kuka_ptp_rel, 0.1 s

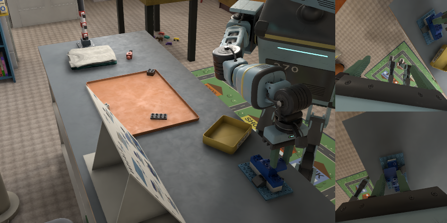R joints 121 -5 -80 52 83 -96 8, 600 44 103, 0 1 -100, 75 -67 -1, 30. L joints 151 48 -94 117 -66 97 -110, 426 203 237, 0 0 -100, 0 -100 0, 110. Torso joints 310. Base. Camera 1435 119 780, -74 -39 -55, -46 89 0

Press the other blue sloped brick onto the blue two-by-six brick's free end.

R: PTP_REL {A1 0.00, A2 0.71, A3 0.11, A4 1.64, A5 0.04, A6 -0.10, A7 0.92}
R: GRIP(0.1)
L: PTP_REL {A1 0.32, A2 -0.09, A3 0.18, A4 0.52, A5 0.27, A6 0.02, A7 0.64}
SET_base({forward 5.4, left 3.1, turn_left 0.00})
